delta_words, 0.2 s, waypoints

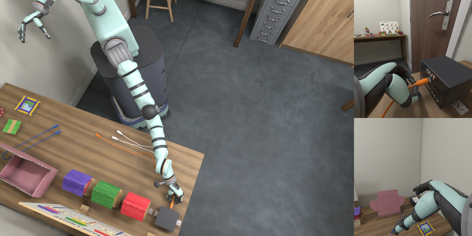R -613 768 695, 17 63 -76, -88 -26 -41, 81, tips 13 -10 103, 18 89 104, 3 90 105. L -13 1180 39, -24 72 -65, -94 -1 34, 0, tips 15 -28 89, 16 -42 91, 5 -37 60. Base. Camera 1210, 0 92 38, 100 0 0

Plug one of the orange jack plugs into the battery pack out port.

R right 0 tipaway 0 L left 2 up 1 near 6 tipaway 0 open 1t501490496i502510494m500500496 B500500500
